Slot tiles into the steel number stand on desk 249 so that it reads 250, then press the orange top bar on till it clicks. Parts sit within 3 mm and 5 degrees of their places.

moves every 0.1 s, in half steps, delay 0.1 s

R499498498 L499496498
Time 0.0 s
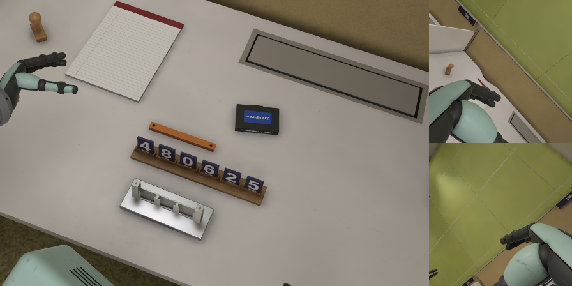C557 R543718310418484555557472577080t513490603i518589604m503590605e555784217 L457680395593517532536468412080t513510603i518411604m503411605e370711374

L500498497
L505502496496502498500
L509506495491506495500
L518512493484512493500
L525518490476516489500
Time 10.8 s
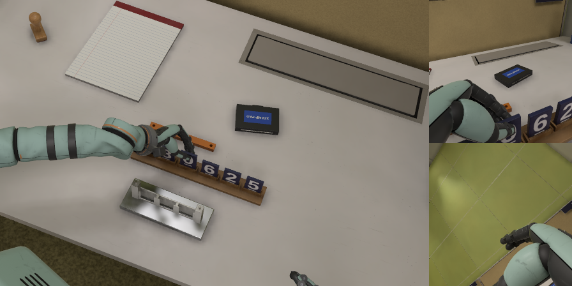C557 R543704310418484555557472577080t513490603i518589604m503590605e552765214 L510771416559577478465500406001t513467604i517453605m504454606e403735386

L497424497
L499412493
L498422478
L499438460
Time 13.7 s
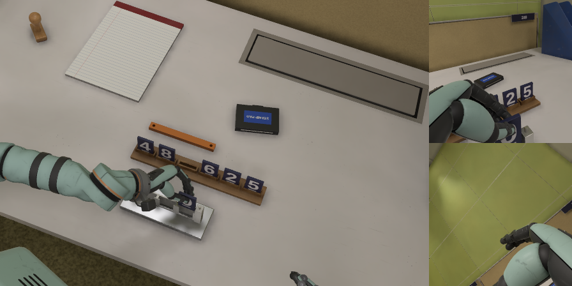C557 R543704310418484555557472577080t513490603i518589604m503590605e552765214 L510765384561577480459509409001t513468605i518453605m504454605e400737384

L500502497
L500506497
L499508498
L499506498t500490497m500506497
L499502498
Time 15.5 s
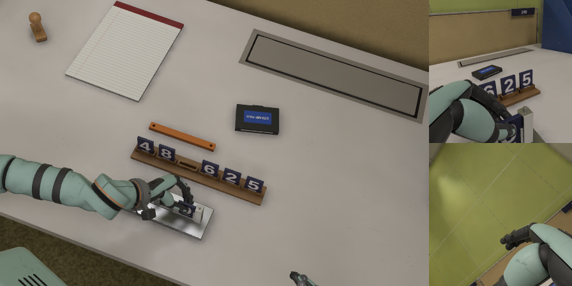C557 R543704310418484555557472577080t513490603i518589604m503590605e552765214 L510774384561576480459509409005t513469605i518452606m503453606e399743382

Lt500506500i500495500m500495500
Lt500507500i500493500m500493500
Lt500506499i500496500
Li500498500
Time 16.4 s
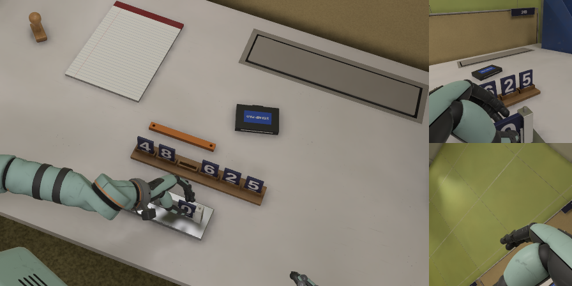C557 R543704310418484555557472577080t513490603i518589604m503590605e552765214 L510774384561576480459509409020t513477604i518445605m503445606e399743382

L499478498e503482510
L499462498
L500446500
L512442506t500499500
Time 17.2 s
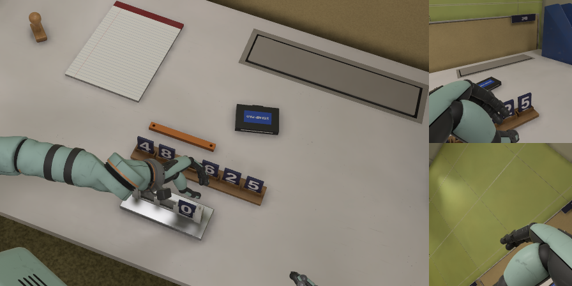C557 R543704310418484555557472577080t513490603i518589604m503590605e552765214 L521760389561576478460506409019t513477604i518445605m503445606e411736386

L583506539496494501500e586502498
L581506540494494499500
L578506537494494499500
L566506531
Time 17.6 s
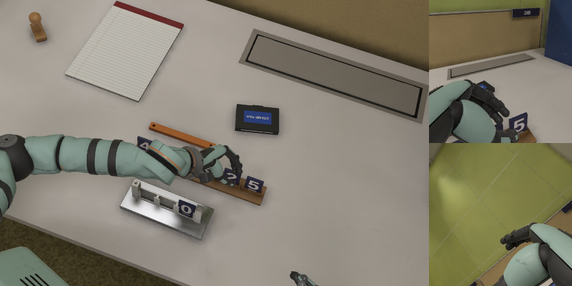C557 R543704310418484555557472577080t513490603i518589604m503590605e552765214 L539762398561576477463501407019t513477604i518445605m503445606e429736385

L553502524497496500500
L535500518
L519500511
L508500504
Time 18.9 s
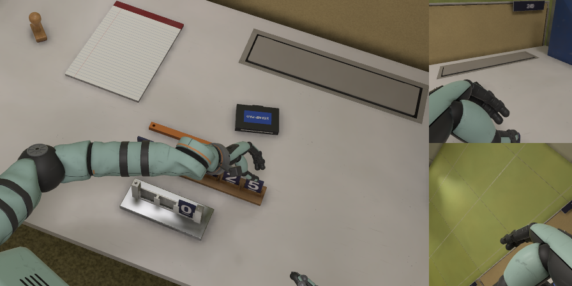C557 R543704310418484555557472577080t513490603i518589604m503590605e552765214 L548769402562575477465500406019t513477604i518445605m503445606e438739382

L496536498
L497526500
L497516500
hold
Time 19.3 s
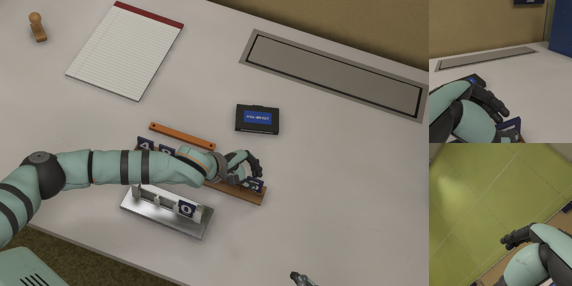C557 R543704310418484555557472577080t513490603i518589604m503590605e552765214 L548776402562575477465500406019t513477604i518445605m503445606e439742380

hold
L499496498
hold
Lt500498500i500503500m500503500
Lt500496500i500505500m500506500
Li500505500
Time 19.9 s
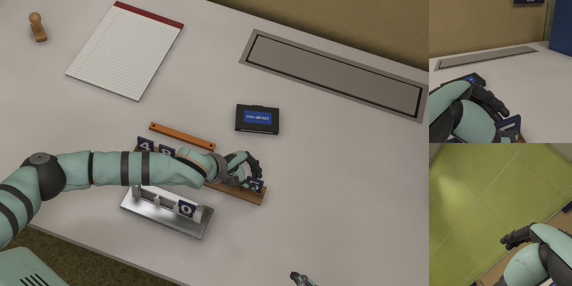C557 R543704310418484555557472577080t513490603i518589604m503590605e552765214 L548776402562575477465500406017t513476604i518446605m503446606e439742380

Lt499496501i500506500m500506500
Lt499497501i500506500m500506500
Lt500496500i500506500m500506500
Lt500493499i500506499m500505499
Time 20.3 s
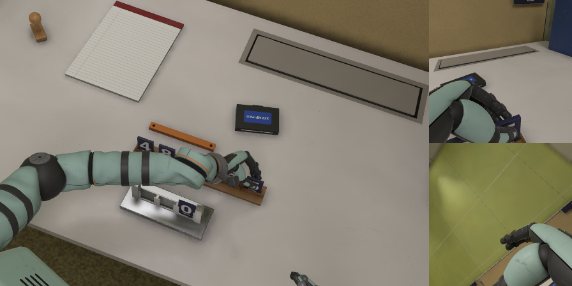C557 R543704310418484555557472577080t513490603i518589604m503590605e552765214 L548776402562575477465500406005t513472605i518453606m503454606e439742380

Lt500497499i500503499m500502499
Lt501493497i499503498m500502498
Lt501489496i499505498m501504498
Lt501488496i499506498
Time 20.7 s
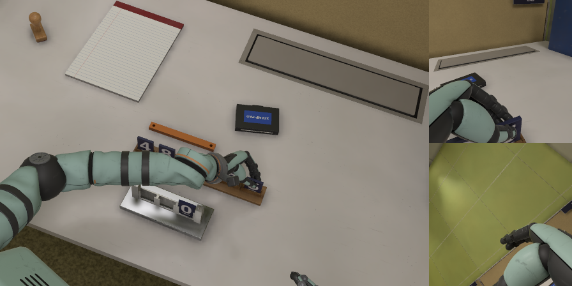C557 R543704310418484555557472577080t513490603i518589604m503590605e552765214 L548776402562575477465500406002t513470604i518455605m503455606e439742380

Lt501490497
hold
hold
L496488498e504488505
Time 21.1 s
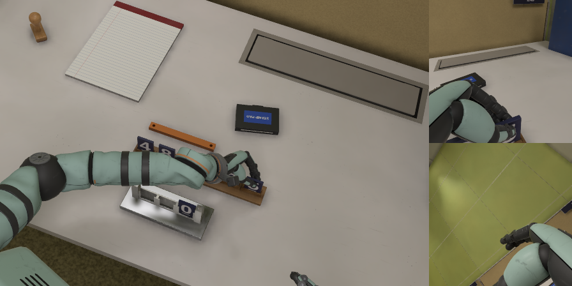C557 R543704310418484555557472577080t513490603i518589604m503590605e552765214 L548776402562575477465500406002t513470604i517455605m504455606e439742380

L496476498
L497458500
L499440498
L499424498
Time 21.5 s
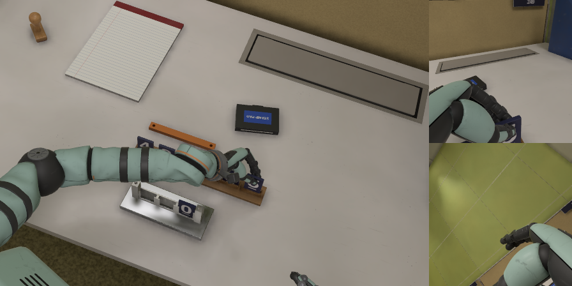C557 R543704310418484555557472577080t513490603i518589604m503590605e552765214 L548770402562575477466500406002t513470604i517455606m504455606e438737382

L493414498
L478420492
L460438489
L435462483
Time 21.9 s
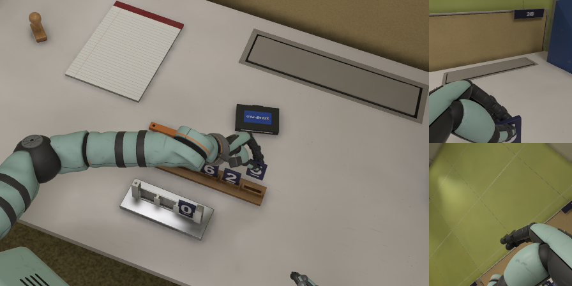C557 R544704310418484555557472577080t513490603i518589604m503590605e552765214 L545753401562575478466500406002t513469604i517455606m504455606e434731386

L416484478e423490519
L408494474498502501500
L403498472
L403500472
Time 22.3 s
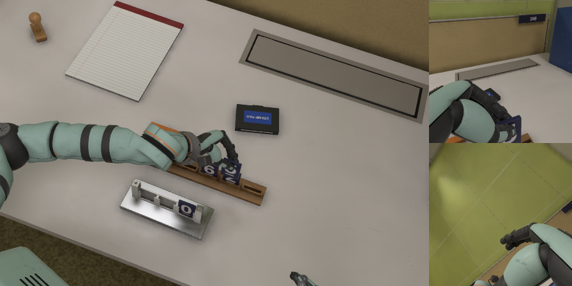C557 R543704310418484555557472577080t513490603i518589604m503590605e552765214 L527750396562575477466500406001t513469604i517455606m504455606e415729389

L403500472
L405500474498502501500
L412502476
L435514480
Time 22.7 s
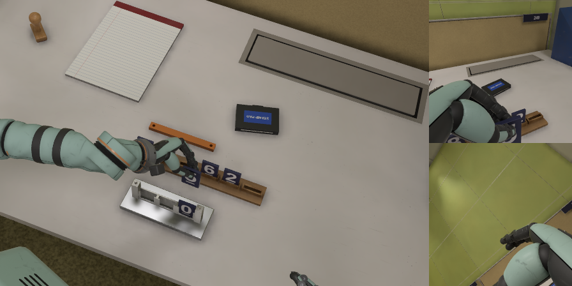C557 R543704310418484555557472577080t513490603i518589604m503590605e552765214 L507750391562575477465500406001t513469604i517455606m504455606e395725387

L462524487
L481526495500502500500
L492518496
L496508498
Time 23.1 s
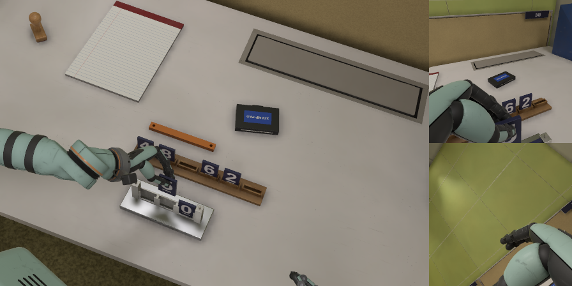C557 R543704310418484555557472577080t513490603i518589604m503590605e552765214 L499755389562575477464500407001t513469604i517455606m504455606e389726385

hold
L499498498
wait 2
L499498498501500502500
L500500497503500500500
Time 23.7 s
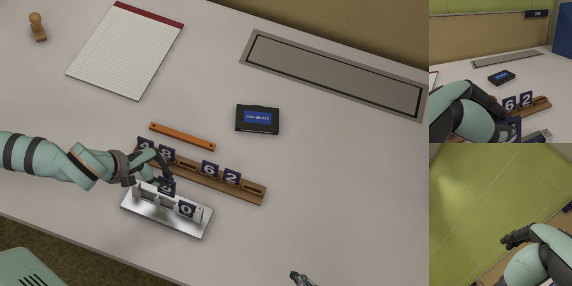C557 R543704310418484555557472577080t513490603i518589604m503590605e552765214 L499756389561575477464500407001t513469604i517455606m504455606e389726385

L500504497506498498500
L499508498507498497500
L499516498507498497500
L500522500507498497500
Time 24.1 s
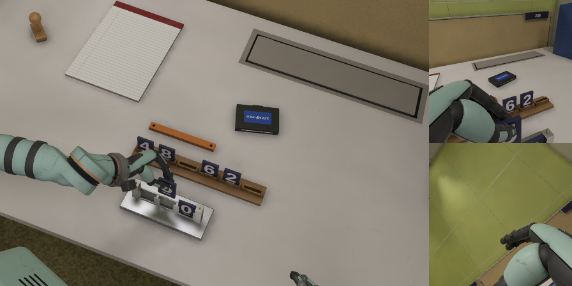C557 R543704310418484555557472577080t513490603i518589604m503590605e552765214 L499758389563575480465505406001t513469604i517455606m504455606e389729384

L500526500m500505497e503520495
L499524498e503514497
L499516498
L499510498
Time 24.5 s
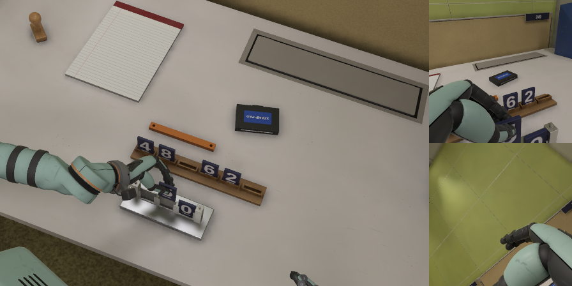C557 R543704310418484555557472577080t513490603i518589604m503590605e552766214 L499764389564575483466507406001t513470604i517455606m504456605e389733383

hold
hold
hold
L499498498502500499500
L499498498502502496500
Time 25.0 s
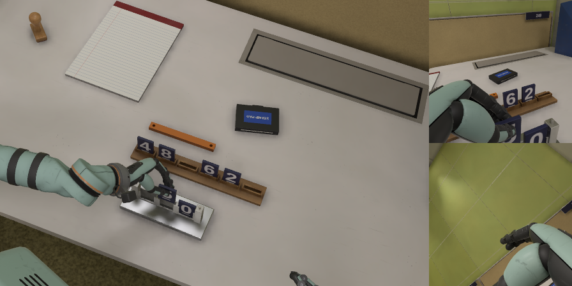C557 R543704310418484555557472577080t513490603i518589604m503590605e552765214 L499765389564575483466508406001t513470604i517455606m504456605e389734383

L497500497501504494500
L497504497501504494500
L499506498t500491497i500506497m500503498
L499506498500502497500
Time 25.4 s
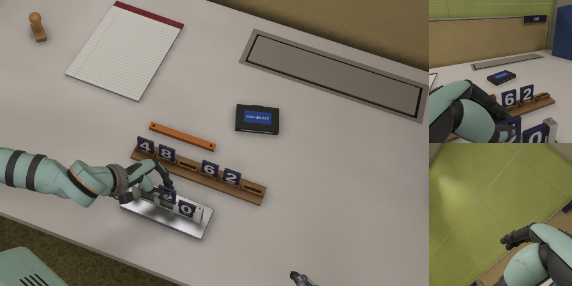C557 R543704310418484555557472577080t513490603i518589604m503590605e552765214 L499766389566573482464509407001t513470604i517455606m504456605e388735382

L499504498
hold
hold
L499504498
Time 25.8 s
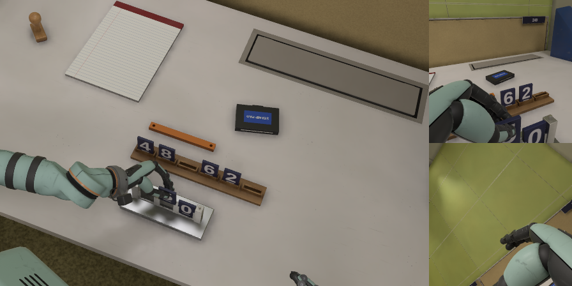C557 R543704310418484555557472577080t513490603i518589604m503590605e552765214 L499767389566572481463510407001t513469604i518455605m504455605e387736381

L497514500498498501500
L498524501497498503500
L500528500497500503500
L499524498
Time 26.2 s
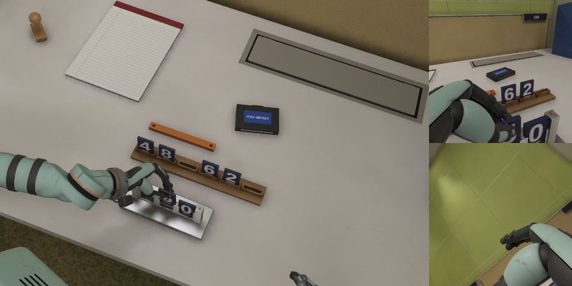C557 R543704310418484555557472577080t513490603i518589604m503590605e552765214 L499771389566573481464508407001t513469604i518455605m504455605e388738380

L499514498498500501500t500493498i500505498m500503499
L499504498t500498500i500502500m500501500
Lt500501500i500499500m500499500
Lt500501500i500499500
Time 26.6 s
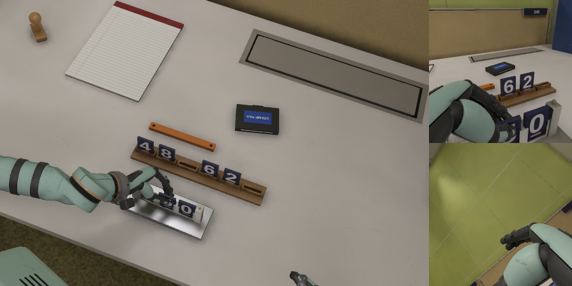C557 R543704310418484555557472577080t513490603i518589604m503590605e552765214 L499775389565573480464507407003t513470605i518455606m504455605e388739380

Lt500502500i500498500m500498500
Lt500502500i500497500m500497500
L499498498t500505500i500493500m500491500
Lt500505500i500492500m500490500
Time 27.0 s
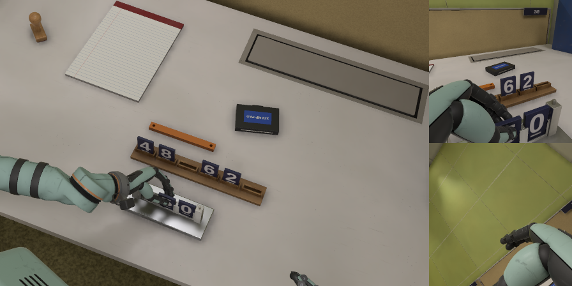C557 R543704310418484555557472577080t513490603i518589604m503590605e552766214 L499775389565573480464506407008t513473605i518452605m504452605e388740380

Lm500493500
hold
hold
hold
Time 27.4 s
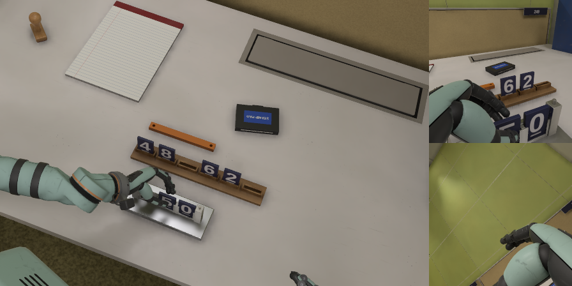C557 R543704310418484555557472577080t513490603i518589604m503590605e552765214 L499775389565573480464506407020t513477605i518445605m504444605e388740380

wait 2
L499486498
L499474498
L500454500
L504438502e508460517
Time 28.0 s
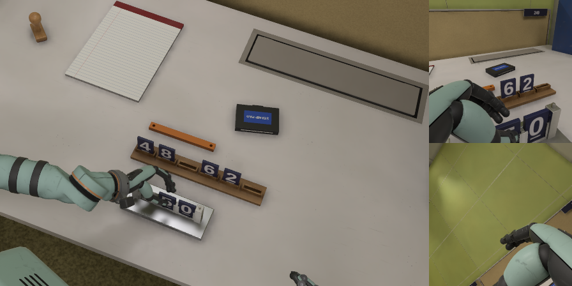C557 R543704310418484555557472577080t513490603i518589604m503590605e552766214 L499771389565573480464506407020t513477605i518445605m504444605e388736381

L523440510e529466520
L546454522500498503500
L569480535497498505500
L586498544
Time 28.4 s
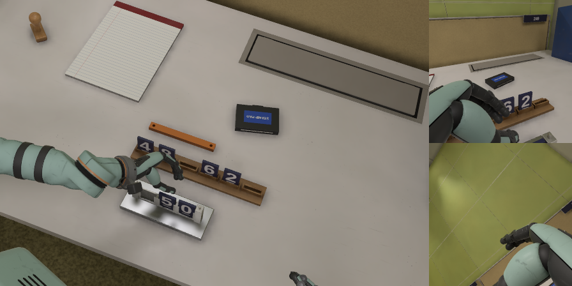C557 R543704310418484555557472577080t513490603i518589604m503590605e552765214 L509761394564574479464505407020t513477605i518445605m504444605e398732386

L592506547498498504500
L590506545498498504500
L580506539498498504500
L565504533e574496497
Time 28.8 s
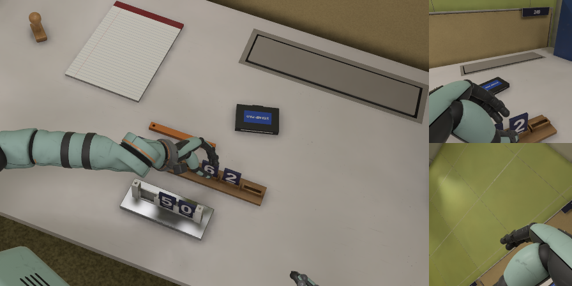C557 R543704310418484555557472577080t513490603i518589604m503590605e552765214 L527763403561576478465501407020t513477605i518445605m504444605e419735387

L543502522500498500500
L526500513500498500500
hold
L500498503
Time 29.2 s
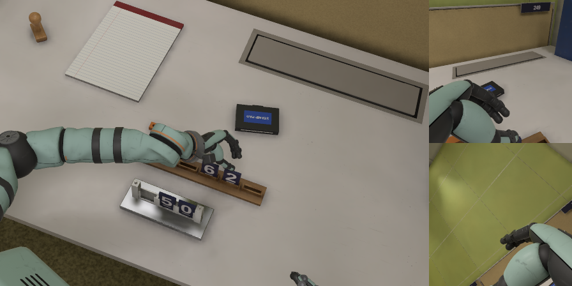C557 R543704310418484555557472577080t513490603i518589604m503590605e552765213 L536763407561576478465500406020t513477605i518445605m504444605e426734386

hold
L499498498
hold
L497504497
L497512497
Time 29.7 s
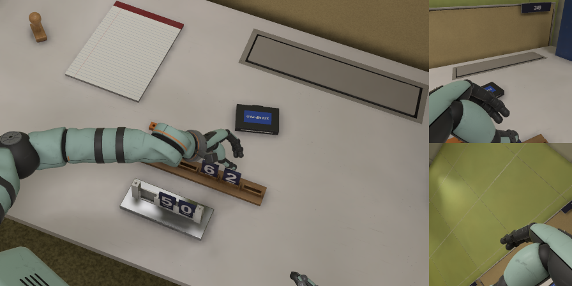C557 R543704310418484555557472577080t513490603i518589604m503590605e552765214 L536764408561576478466501406020t513477605i518445605m504444605e427734386

L496526495
L496536495
L496538495
L497534497498500501500
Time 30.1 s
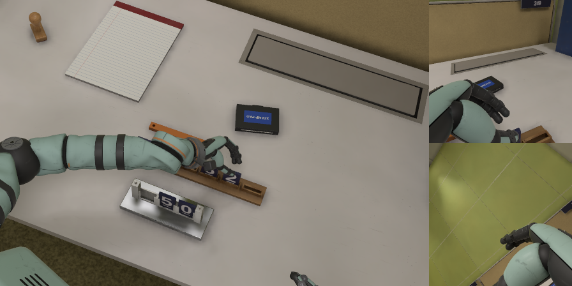C557 R543704310418484555557472577080t513490603i518589604m503590605e552765214 L535772407561576478466500406020t513477605i518445605m504444605e426738385

L497524497
L497516500
L497506500
hold
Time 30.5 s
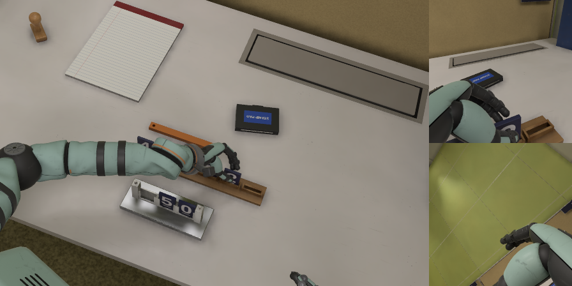C557 R543704310418484555557472577080t513490603i518589604m503590605e552765214 L535776407560576477465499406020t513477605i518445605m504444605e427741384

L499496498
hold
Lt500496500i500503500m500502500
Lt500493500i500505500m500504500
Li500505500m500504500
Lt500494500i500506500m500504500
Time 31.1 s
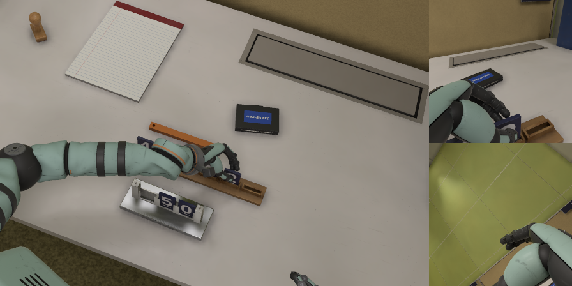C557 R543704310418484555557472577080t513490603i518589604m503590605e552765214 L535776407560576477465500406013t513473605i518448606m504446605e427741384

Lt500494500i500506500m500505500
Lt500494500i500506500
Lt500498500m500505500
Lt500500499i500501499m500505500
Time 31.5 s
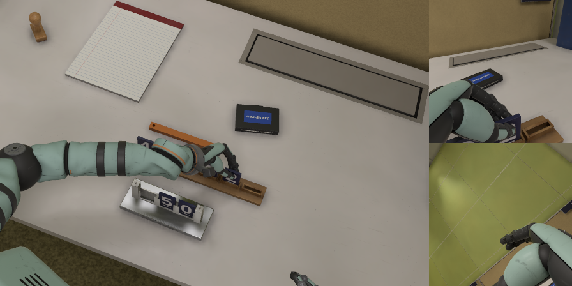C557 R543704310418484555557472577080t513490603i518589604m503590605e552765214 L535776407560576477465500406003t513469606i518453606m504452605e427741384

Lm500503500
Lt501490497i499505498m500500499
Lt501485496i499508498m500500499
Lt501485496i499509498m500501499
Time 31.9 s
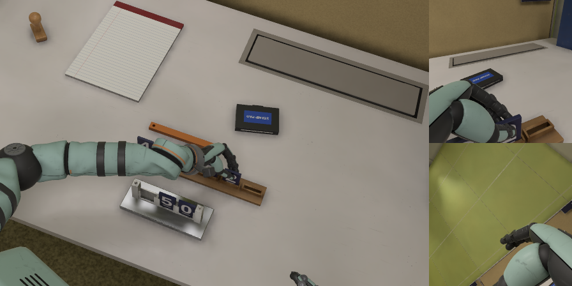C557 R543704310418484555557472577080t513490603i518589604m503590605e552765214 L536776407560576477465500406002t513468605i518453606m504452605e427741384

Lt501487496i499510497m500503498
hold
hold
L499488498
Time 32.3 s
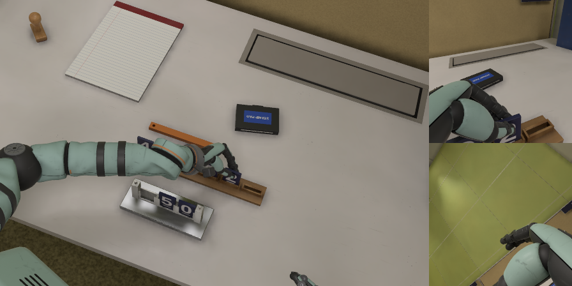C557 R543704310418484555557472577080t513490603i518589604m503590605e552765214 L535776407560576477466500406001t513467605i518454606m503452605e427741384

L499474498
L499450498
L496430498
L495414497e498454517
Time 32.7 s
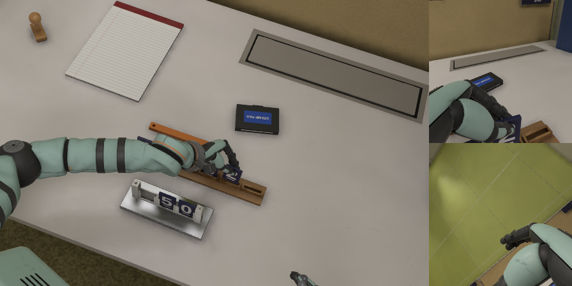C557 R543704310418484555557472577080t513490603i518589604m503590605e552765214 L535767407561576478466500406001t512467605i518454606m503452605e426736385

L489408496e494448518
L466424489
L441448481
L417474477500502500500
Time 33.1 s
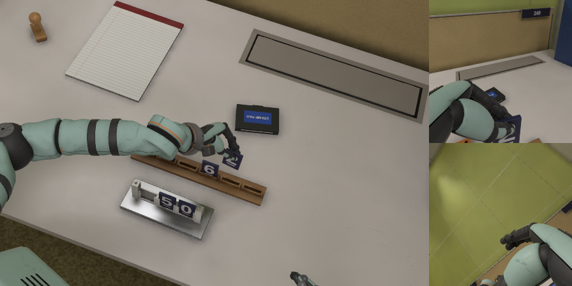C557 R544704310418484555557472577080t513490603i518589604m503590605e552765214 L530752405561576478466500406001t512467605i518454606m503452605e419727389

L401492472
L395498469
L397498467
L397500467
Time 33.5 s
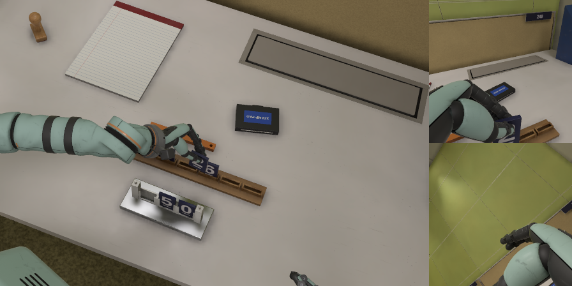C557 R543704310418484555557472577080t513490603i518589604m503590605e552765214 L509750399561576478465501406001t512467605i518454606m503452605e397723388

L401502469498504501500
L422512476
L449524484
L475526492
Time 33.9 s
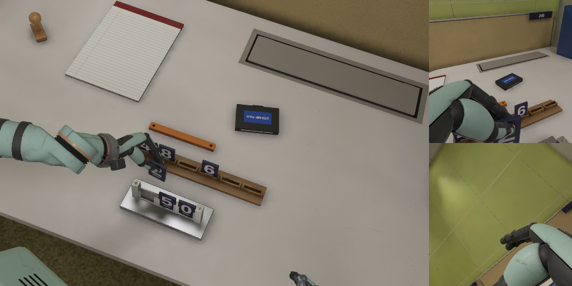C557 R543703310418484555557472577080t513490603i518589604m503590605e552765214 L491752393560576477464500407001t512467605i518454606m503452605e380716382

L491522495
L497512497
hold
hold
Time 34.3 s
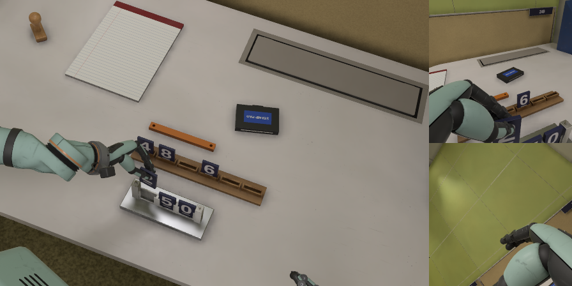C557 R543704310418484555557472577080t513490603i518589604m503590605e552765214 L489756393560576477464500407001t512467605i518454606m503452605e379717382

hold
L499498498499498498500
L499498498500496497500
L496500498499494496500
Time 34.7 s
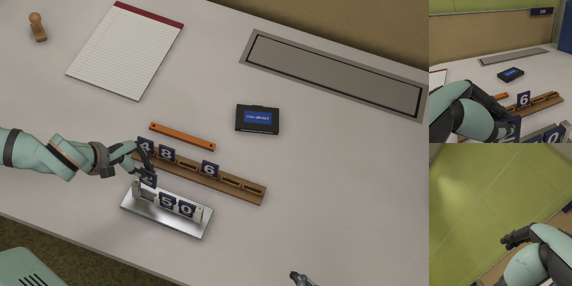C557 R543704310418484555557472577080t513490603i518589604m503590605e552765214 L489756393561576477465500406001t512467605i518454606m503452605e379718382

L495504497499492496500
L495510497501490494500e500518497
L496516495499490493500e500522497
L497524497499494496500e500526497
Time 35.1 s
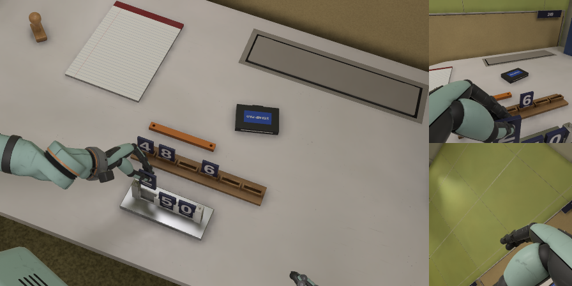C557 R543704310418484555557472577080t513490603i518589604m503590605e552765214 L488759392566573481472501404001t512467605i518454606m503452605e378721381

L497528500e502526496
L497520500e500518497
L496512498e502512499
Le503506500
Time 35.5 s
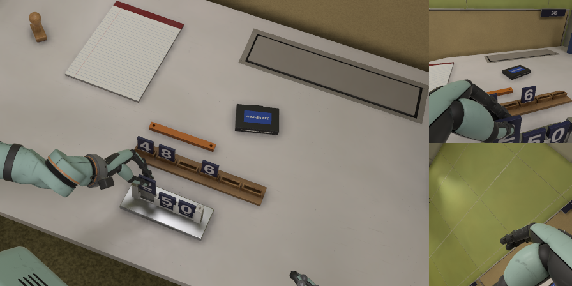C557 R543704310418484555557472577080t513490603i518589604m503590605e552766214 L488765393566573481472501404001t512467605i518454606m503452605e378725380

hold
hold
hold
L500502497502498499500
L500506497
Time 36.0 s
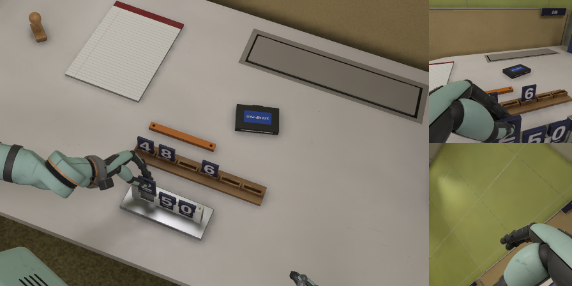C557 R543704310418484555557472577080t513490603i518589604m503590605e552765214 L488765393567572482473501404001t512467605i518454606m503452605e378725380

L499508498
L499508498
L499504498
hold
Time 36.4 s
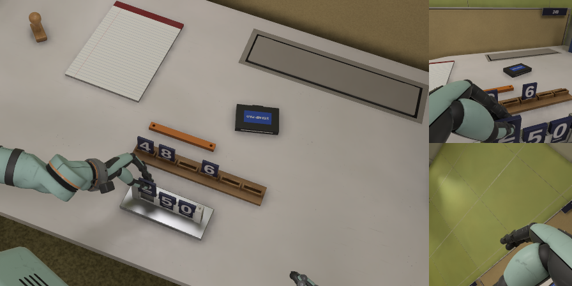C557 R543704310418484555557472577080t513490603i518589604m503590605e552765214 L488767393567572483473501404001t512467605i518454606m503452605e378727380

hold
L499504498
L499514498
L500524500498502501500
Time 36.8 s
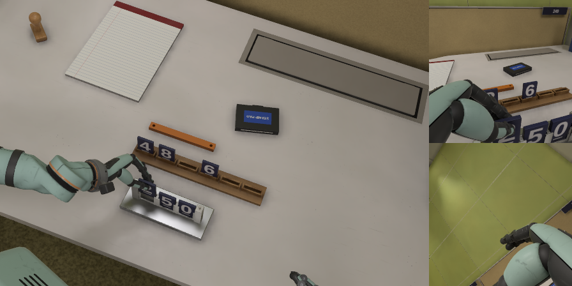C557 R543704310418484555557472577080t513490603i518589604m503590605e552765214 L488769393567572482473501404001t512467605i518454606m503452605e378729379

L502530499
L499526498
L499514498t501491497i500508497m500503499
L499504498t500497499i500503499m500501500
